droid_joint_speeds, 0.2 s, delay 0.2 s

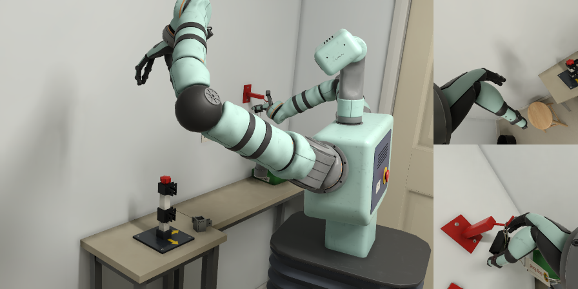R joints 89 94 -115 86 29 -65 -136, 545 -683 353, 93 -29 -20, -31 -95 -5, 68, tips 13 -1 104, 18 80 105, 3 80 105. L joints 112 78 -54 99 137 -125 93, 450 243 595, 0 0 -100, -100 0 0, 81, tips 13 10 103, 18 -89 104, 3 -89 105. Torso joints 287. Base. Camera -241 1282 826, 43 -85 -29, -88 -46 6

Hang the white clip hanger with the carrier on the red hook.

[0.04, 0.39, 0.04, 0.53, -0.04, -0.24, 0.02, 0.15, 0.000, 0.000, 0.000, 0.000, 0.000, 0.000, 0.000, 0.000, 0.000, 0.00, 0.00, 0.00, 0.00, 0.00, 0.00, 0.00, 0.00, 0.000, 0.000, 0.000, 0.000, 0.000, 0.000, 0.000, 0.000, 0.000, 0.000, 0.000, 0.000, 0.00]
